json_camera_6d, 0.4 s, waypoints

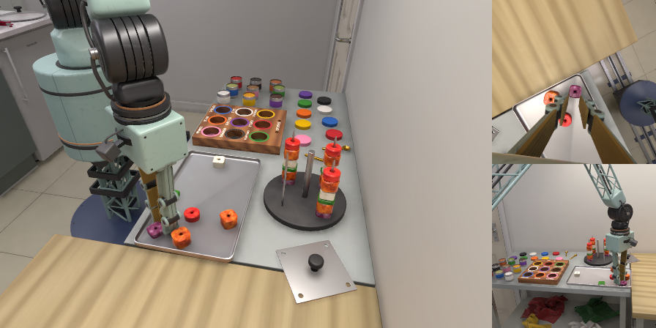R -168 109 646, -1 80 59, -69 -44 58, 28. Camera 1365, 1 -81 -59
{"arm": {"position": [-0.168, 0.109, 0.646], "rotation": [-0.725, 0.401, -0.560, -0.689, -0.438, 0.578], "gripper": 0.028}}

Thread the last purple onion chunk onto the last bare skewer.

{"arm": {"position": [-0.163, 0.107, 0.650], "rotation": [-0.725, 0.402, -0.559, -0.689, -0.436, 0.579], "gripper": 0.043}}
